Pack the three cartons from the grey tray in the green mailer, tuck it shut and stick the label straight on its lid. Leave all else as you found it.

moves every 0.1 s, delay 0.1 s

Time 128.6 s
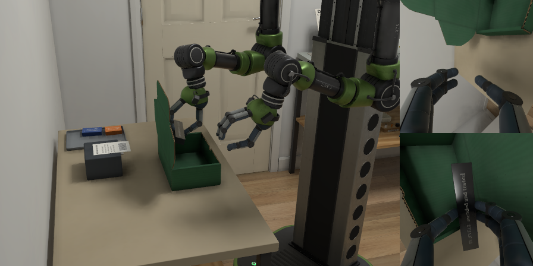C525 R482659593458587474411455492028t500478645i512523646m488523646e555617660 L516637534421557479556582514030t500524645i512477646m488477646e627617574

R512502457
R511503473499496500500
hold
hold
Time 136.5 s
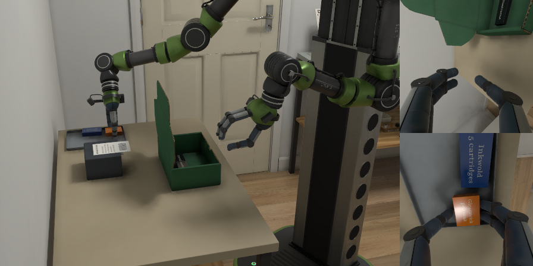C525 R417682648500600500474500597047t500468645i512532647m488531646e494597661 L516637534421557479556582514030t500524645i512477646m488477646e627617574

Rt500504500i500495500m500495500
Rt500499500i500499500m500499500
Rt500503500i500498500m500498500
Rt500507499i500496499m500496499
Rt500510498i500494499m500494499
R501495500t500508498
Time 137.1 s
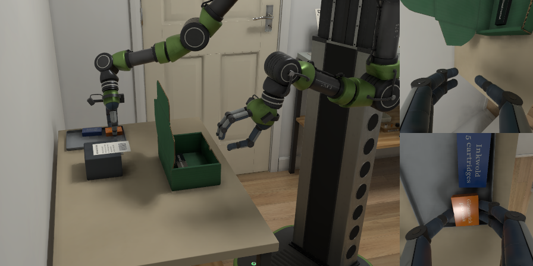C525 R417682649500600500474500597041t500470645i512529647m488529647e494597661 L516637534421557479556582514030t500524645i512477646m488477646e627617574

R502487500t500509498i500492498m500492498
R510480497500500501500t500508498
R526475493499500502500
R544473488498499502500
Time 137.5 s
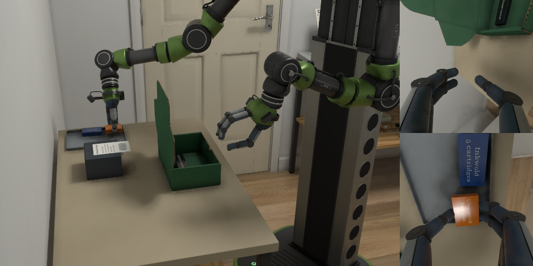C525 R418679649500600500474500597040t500471645i512528646m488528646e496598661 L516637534421557479556582514030t500524645i512477646m488477646e627617574

R557473485497499503500
R564474482497499503500
R566475480497500503500
R566476478497500502500
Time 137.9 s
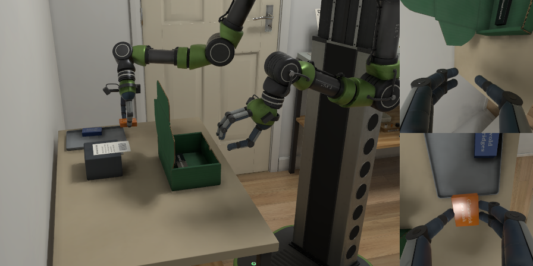C525 R434670644496600497473502596040t500471645i512528646m488528646e515609660 L516637534421557479556582514030t500524645i512477646m488477646e627617574

R566478476497500502500
R565479473
R565480470498500501500
R563481467498501501500
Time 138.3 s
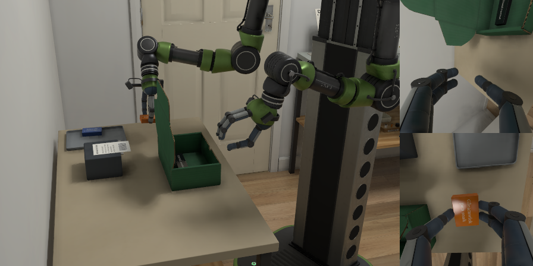C525 R455664636494600494473504596040t500471645i512528646m488528646e537616658 L516637534421557479556582514030t500524645i512477646m488477646e627617574

R561483463
R557486459499501500500
R553488454
R549491449500501499500
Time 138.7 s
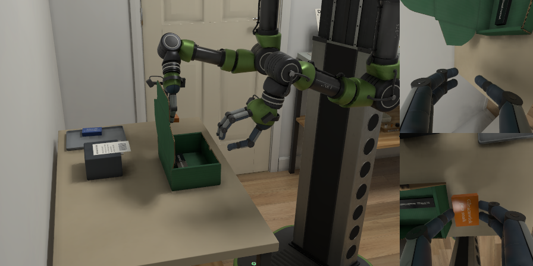C525 R475658623493600494474504597040t500471645i512528646m488528646e559617659 L516637534421557479556582514030t500524645i512477646m488477646e627617574

R544495445501501498500
R539499441502501497500
R534502438502500496500
R528505436503500496500
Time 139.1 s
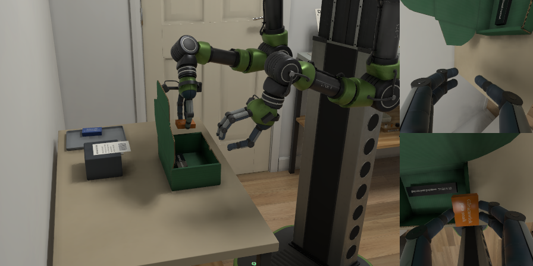C525 R488657605495600496475502597040t500471645i512528646m488528646e562616663 L516637534421557479556582514030t500524645i512477646m488477646e627617574

R522508437503500496500
R517509445502500496500
R512508458501500497500
R508505473
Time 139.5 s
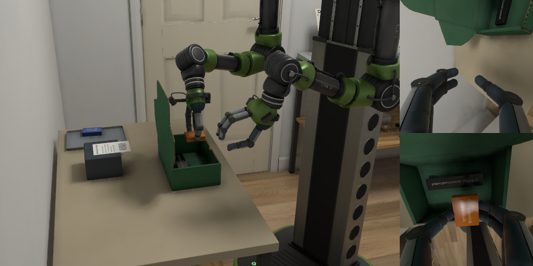C525 R495660587499600500475500597040t500471645i512528646m488528646e555617660 L516637534421557479556582514030t500524645i512477646m488477646e627617574

R505503486
R503501494500500500500
hold
hold
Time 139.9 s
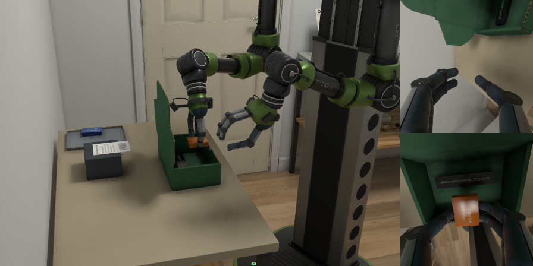C525 R496661584500600500475500597040t500471645i512528646m488528646e554617659 L516637534421557479556582514030t500524645i512477646m488477646e627617574

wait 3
R500500501
R500500502
hold
hold
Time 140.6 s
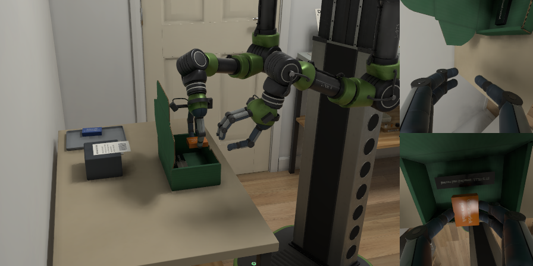C525 R496661584500600500475500597040t500471645i512528646m488528646e554617659 L516637534421557479556582514030t500524645i512477646m488477646e627617574

hold
R499513499499499503500
R498527497499499505500
R499542499499499504500
R501547501500500500500
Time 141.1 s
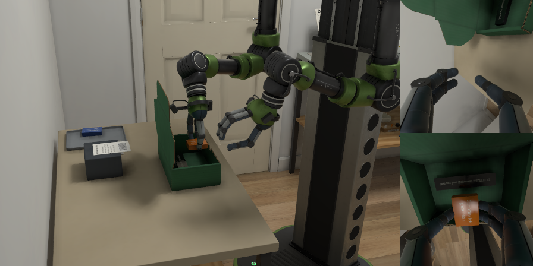C525 R495664583498600500475500597040t500471645i512528646m488528646e554617660 L516637534421557479556582514030t500524645i512477646m488477646e627617574

R503543503500500497500
R503535503
R502524502500500498500
R502516502
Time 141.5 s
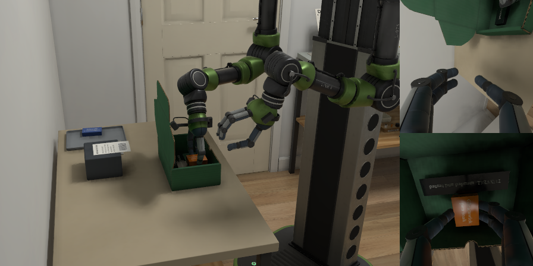C525 R495678584499600500474500597040t500471645i512528646m488528646e554617660 L516637534421557479556582514030t500524645i512477646m488477646e627617574

R501509501
hold
hold
hold
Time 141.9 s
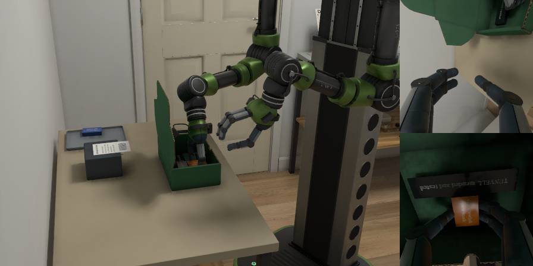C525 R496682584500600500474500597040t500471645i512528646m488528646e554617660 L516637534421557479556582514030t500524645i512477646m488477646e627617574

hold
Rt500504499i500496499m500496499
R501498500t500499500i500499500m500499500
R501497500t500499500i500502500m500502500
R501494501t500498500i500503500m500503500
R501481505t500497500i500504500m500504500
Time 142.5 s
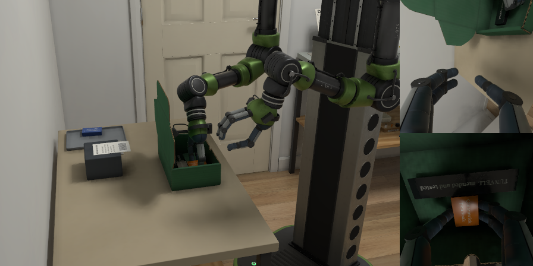C525 R496682584500600500474500597043t500469645i512529647m488529647e554617660 L516637534421557479556582514030t500524645i512477646m488477646e627617574

R500465510500502499500t500492500i500508500m500508500
R497452521499505498500t500485500i500515500m500515500
R494447533499508498500t500485500i500516500m500516500
R491452546499511497500
